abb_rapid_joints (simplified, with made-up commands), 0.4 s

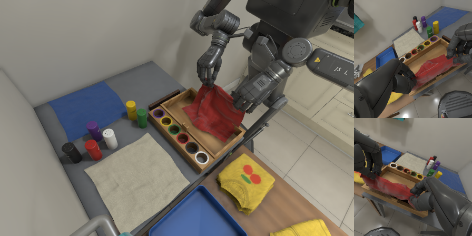R joints 21 20 -57 128 8 -83 63, 320 35 142, -3 34 -94, 98 18 3, 0, tips 14 50 120, 23 57 125, 4 58 125, -13 52 122, -28 54 109. L joints 53 63 -84 142 28 -76 93, 307 174 154, -8 -19 -98, -99 -10 10, 0, tips 15 -47 121, 17 -59 126, 4 -54 124, -12 -51 122, -28 -53 109. Torso joints 397. Base. Camera 755 425 608, -37 -50 -78, -86 50 8
T_ROB_R: MoveAbsJ [20.7,20.4,-57.5,128.0,7.6,-82.8,63.4], v10, fine, tool0;
T_ROB_R: g_MoveTo 0.0;
T_ROB_R: Set_thumb [14.4,49.6,120.5];
T_ROB_R: Set_index [23.3,56.7,125.4];
T_ROB_R: Set_middle [4.1,57.7,125.4];
T_ROB_R: Set_ring [-12.5,51.6,121.7];
T_ROB_R: Set_little [-28.0,53.6,109.3];
T_ROB_L: MoveAbsJ [53.3,63.1,-83.7,142.3,27.6,-76.5,93.5], v10, fine, tool0;
T_ROB_L: g_MoveTo 0.0;
T_ROB_L: Set_thumb [15.2,-47.2,120.7];
T_ROB_L: Set_index [17.0,-58.9,125.7];
T_ROB_L: Set_middle [3.6,-53.5,123.7];
T_ROB_L: Set_ring [-12.4,-51.2,122.1];
T_ROB_L: Set_little [-28.1,-53.0,109.4];
Set_torso [397.2];
Set_base [0.0,0.0,0.0];

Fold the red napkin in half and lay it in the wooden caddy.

T_ROB_R: MoveAbsJ [20.7,20.6,-57.3,128.0,7.7,-82.7,63.4], v10, fine, tool0;
T_ROB_R: Set_thumb [18.6,69.7,108.6];
T_ROB_R: Set_index [20.3,39.1,117.2];
T_ROB_R: Set_middle [4.7,48.3,121.0];
T_ROB_R: Set_ring [-12.6,51.6,121.7];
T_ROB_R: Set_little [-27.9,53.5,109.3];
T_ROB_L: MoveAbsJ [53.3,63.3,-83.6,142.2,27.8,-76.4,93.4], v10, fine, tool0;
T_ROB_L: g_MoveTo 0.1;
T_ROB_L: Set_thumb [18.7,-68.2,109.4];
T_ROB_L: Set_index [19.6,-38.8,117.5];
T_ROB_L: Set_middle [4.7,-48.5,121.5];
T_ROB_L: Set_ring [-12.4,-51.8,122.1];
T_ROB_L: Set_little [-28.0,-52.9,109.4];
